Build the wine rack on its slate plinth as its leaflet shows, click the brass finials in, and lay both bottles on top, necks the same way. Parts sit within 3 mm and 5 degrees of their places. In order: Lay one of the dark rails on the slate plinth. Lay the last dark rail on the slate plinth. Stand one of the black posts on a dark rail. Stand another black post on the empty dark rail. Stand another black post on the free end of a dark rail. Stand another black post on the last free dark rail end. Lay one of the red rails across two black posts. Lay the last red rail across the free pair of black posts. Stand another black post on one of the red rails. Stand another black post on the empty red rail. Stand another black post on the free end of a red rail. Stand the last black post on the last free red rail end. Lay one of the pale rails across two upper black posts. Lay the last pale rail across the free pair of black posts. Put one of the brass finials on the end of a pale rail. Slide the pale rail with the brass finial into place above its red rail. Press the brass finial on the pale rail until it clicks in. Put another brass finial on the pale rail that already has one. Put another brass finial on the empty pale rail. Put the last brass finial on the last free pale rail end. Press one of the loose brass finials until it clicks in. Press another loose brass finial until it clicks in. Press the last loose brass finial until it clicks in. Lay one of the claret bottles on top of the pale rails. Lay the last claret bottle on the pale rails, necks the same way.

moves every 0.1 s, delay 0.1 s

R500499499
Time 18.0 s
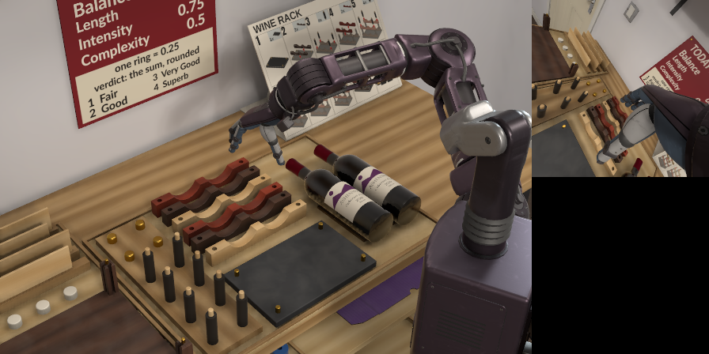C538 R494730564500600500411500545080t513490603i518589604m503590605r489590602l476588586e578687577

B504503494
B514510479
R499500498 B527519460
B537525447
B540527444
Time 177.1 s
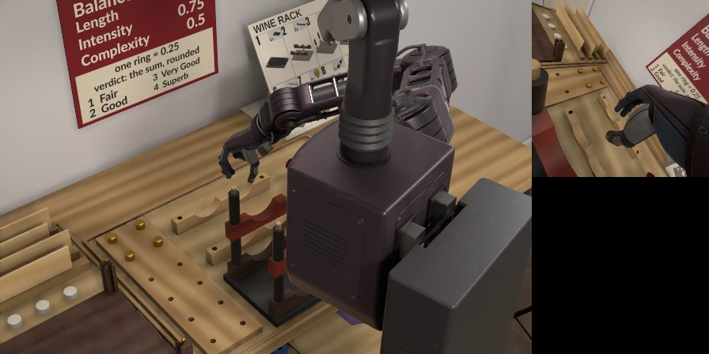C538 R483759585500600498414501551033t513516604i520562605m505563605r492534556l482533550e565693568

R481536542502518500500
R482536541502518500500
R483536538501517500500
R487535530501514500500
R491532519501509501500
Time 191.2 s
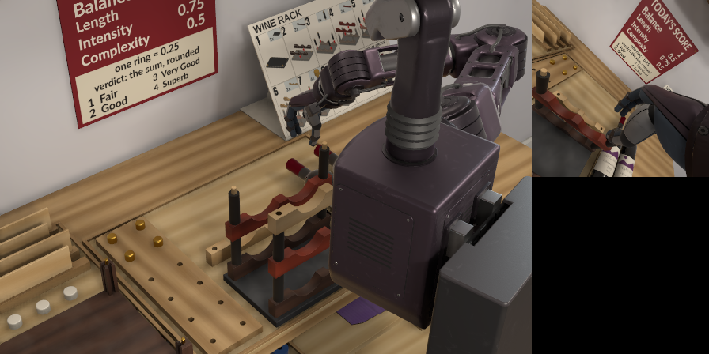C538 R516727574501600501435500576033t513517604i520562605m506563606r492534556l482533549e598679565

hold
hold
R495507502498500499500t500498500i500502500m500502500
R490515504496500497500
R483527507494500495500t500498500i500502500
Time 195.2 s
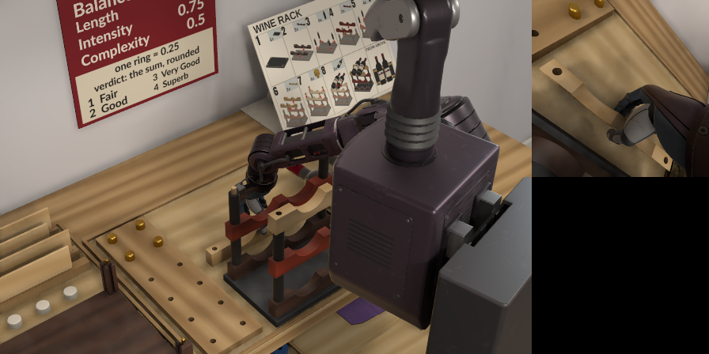C538 R493795586526591469442541571025t513520604i520558605m506557606r492534556l482533549e550713561

Rt500499500m500501499
Rt500507498i499497499m499495498r500500499
Rt501514496i499494498m499491498r500500497l500500498
Rt502520494i499491497m499489497l501500498
Ri499491497
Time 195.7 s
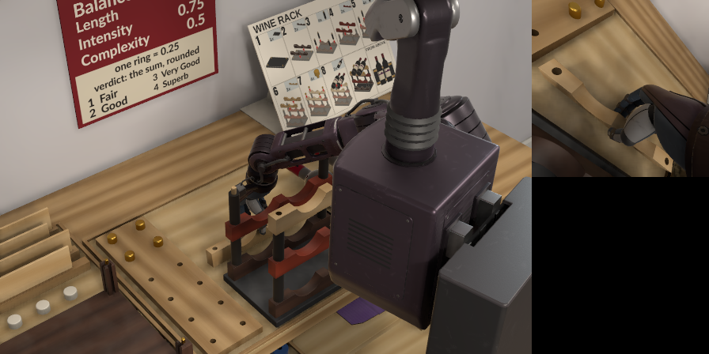C538 R493795586526591469442541571019t513523604i520555605m505554605r492534553l482533548e550713561

Rr500500498l501501498
R500495499m500490496r500500498
R500488499r500500498l500500498
R500477499r500500498l500500498
R501465499
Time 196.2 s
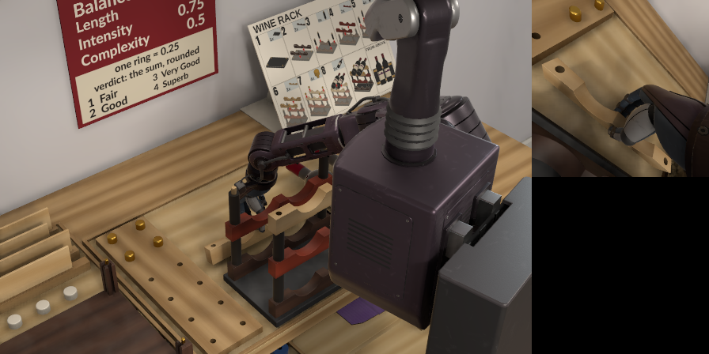C538 R493791586526591469442541571018t513524604i520554605m505554605r492534551l482534545e552711562

R500454499t501516495r500500498l500500498
R500446499
R499440499
R500438499r500501499l500501499
R500437498e510467512
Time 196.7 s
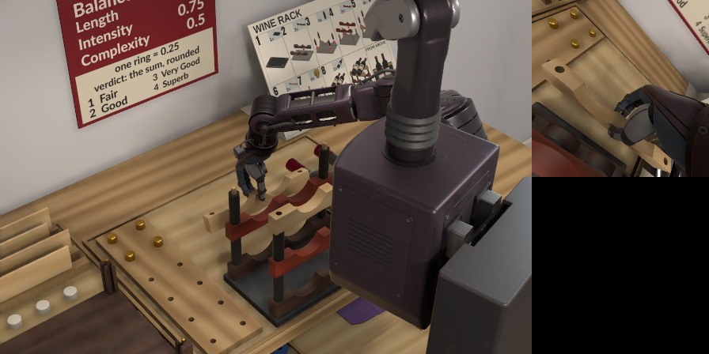C538 R493766586526592469442540571018t513523604i520554605m505554605r492534549l482534544e560700568

R501438497e508461512
R503438494501500501500e510456511
R506439490502500502500r500501499e515457508
R512444484504500503500e522458505
R519452476506500505500e530461502
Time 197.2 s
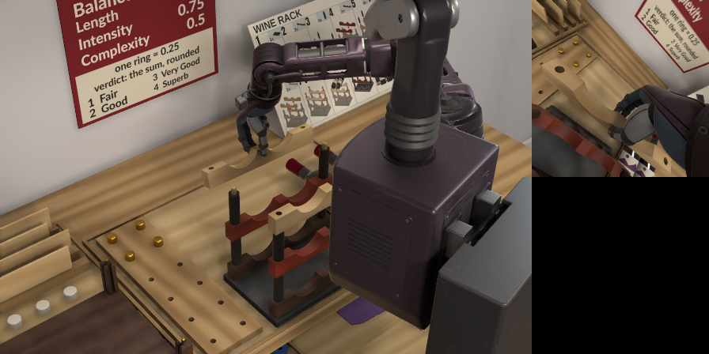C538 R495738583523593472441536572018t513523604i520554605m505554605r492535548l482535543e566680573

R523463471507500506500
R523474470507500506500
R519488474506500505500
R512502482505500504500
R506513490
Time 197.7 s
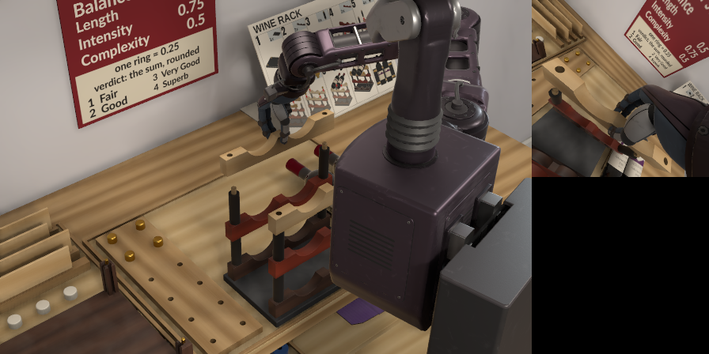C538 R505728572514597483438522576018t513523604i520554605m505554605r492536547l482535543e580674572

R501516496
R500512498
R499506499
Re499491501
hold
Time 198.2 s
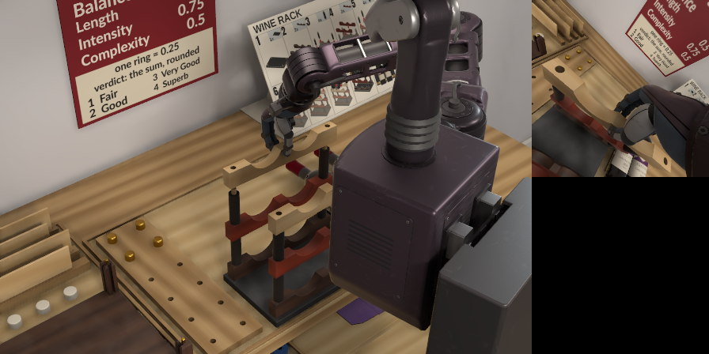C538 R505733571514598483438522576018t513523604i520554605m505554605r492536547l482535543e580675572

Rt500516496r499501499
R500500498
hold
hold
hold
hold
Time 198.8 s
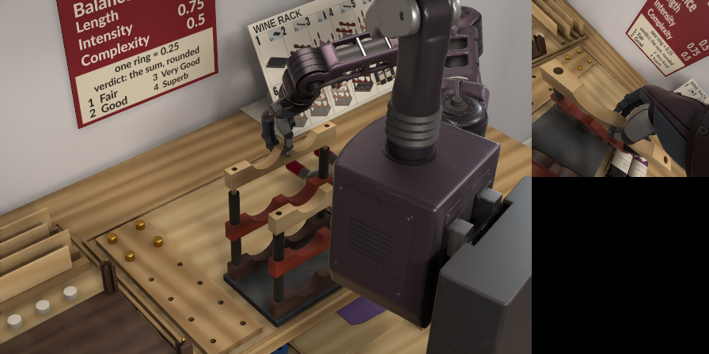C538 R505733571514598483438522576018t512523604i520554605m505554605r491536547l482535543e580673572

hold
R499500499501500501500
R498502499503500502500
R498503499
R499502499
R499502499
R500503499
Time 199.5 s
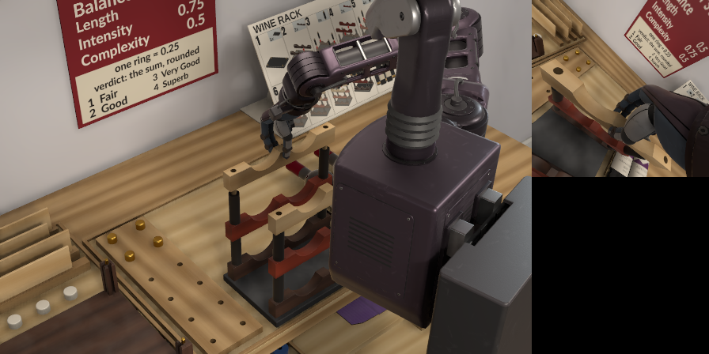C538 R504734571512598486438519576018t512523604i520554605m505554605r491536547l482535543e580674572

R500505499
R500505499
R499506498
R499505498
R500505499i499493498m500490495
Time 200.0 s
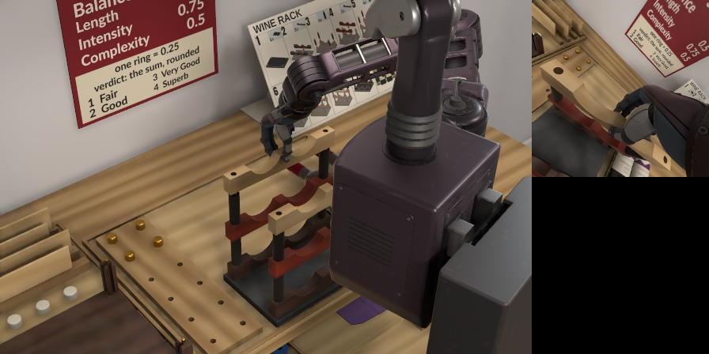C538 R504736571512598485438519576018t512523604i520554605m505554605r491536547l482535543e579675572

hold
hold
hold
Rt501514496i499494499m499492497
R499499498501499500500t500506499i500498500m499496499
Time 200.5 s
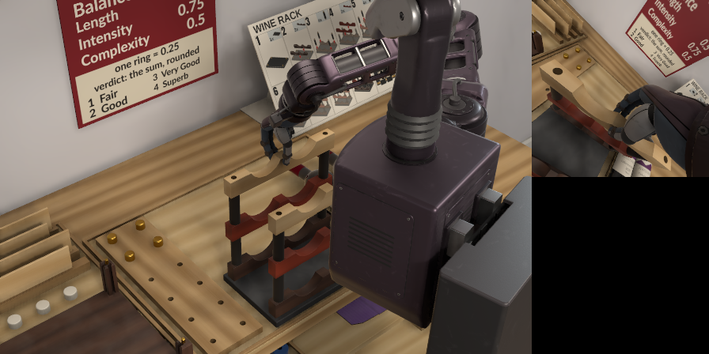C538 R504738572512598486438519576018t512523604i520554605m506553604r491536547l482535543e579675572

Rt500499500i500501500m500501500
R500497498t500497500i500503500m500503500
R500492499t500496500i500505500m501505500
R499485499t500494500i500507500m500507500r500499503l500500502
R496481501t500496500i500505500l500499503
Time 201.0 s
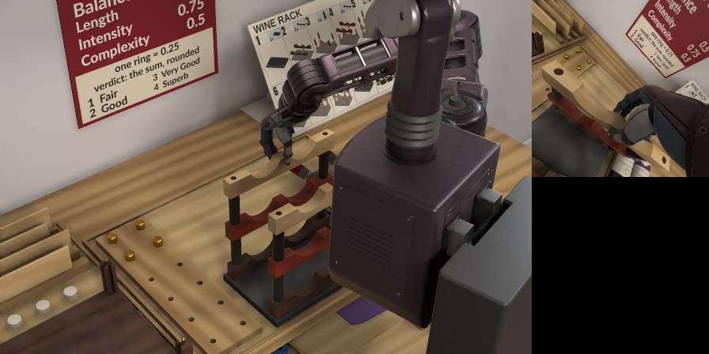C538 R504736572512598486437518576025t512520604i520558605m506557605r491536547l482535543e580674572

R491480505r500498506l500498505
R480486513501501501500r500500503
R469491521503501502500r500500503l500500503
R460496528504501503500r500500502l501500501
R456496531504501503500l501500501
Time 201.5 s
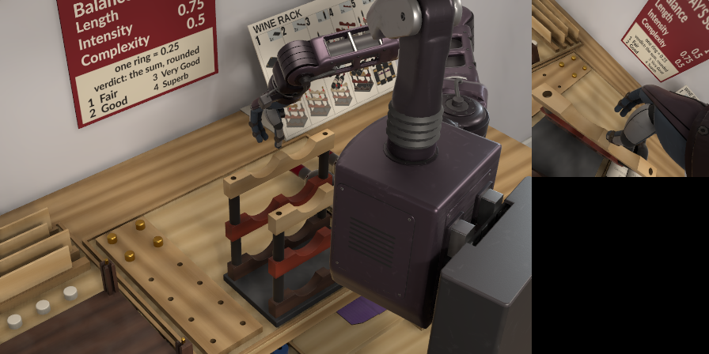C538 R496729578510599488438516577033t512516604i520562605m506562605r491535553l481533548e571673573

R455496533504501503500l501500501
R455496533504501504500r500500501l500500501
R455496532505501504500r500500501l500500501
R455496532505502504500
R455496532505502503500e454498492
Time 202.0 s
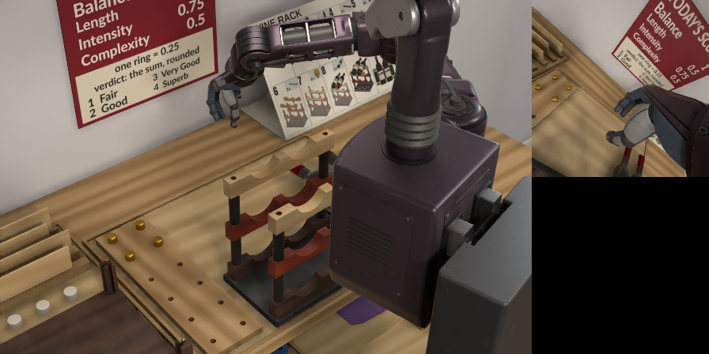C538 R474727594505600494438508578033t512516604i520562605m506562605r491535554l482533550e551674572

R456496531505501503500r500499501e453498489
R461496527504501503500
R469497522504501503500
R478497515
R486498510
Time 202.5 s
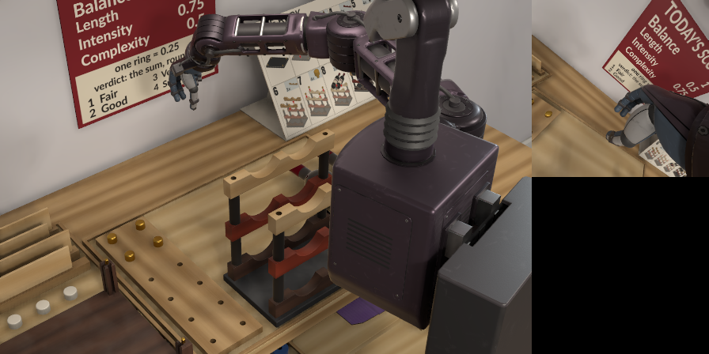C538 R455726608501600499440501580033t512516604i520562605m506562605r491534556l482533550e532674566

R493499504501500501500
R498499501
hold
hold
hold
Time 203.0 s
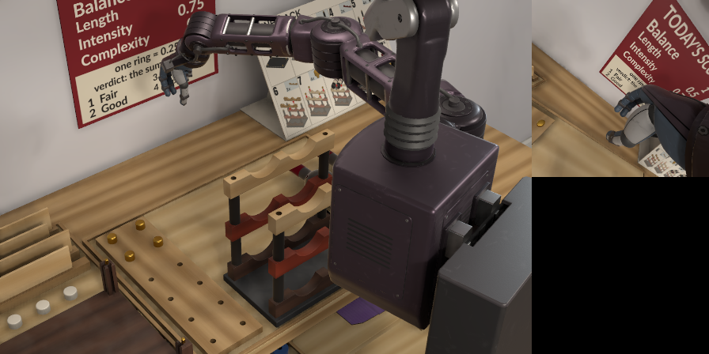C538 R453726610500600500440500580033t512516604i520562605m506562605r491534556l482533550e529675565

hold
B501505498
B503515495
B506527490
R497499495501500500500 B508537487
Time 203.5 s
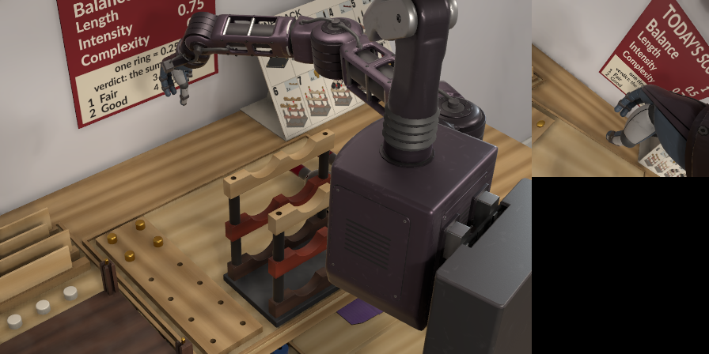C538 R451726608500600500441500581033t512516604i520562605m506562605r491534556l482533550e526675561

B510546483
B512554481
R501499499 B514561478
B515566476
B516569475
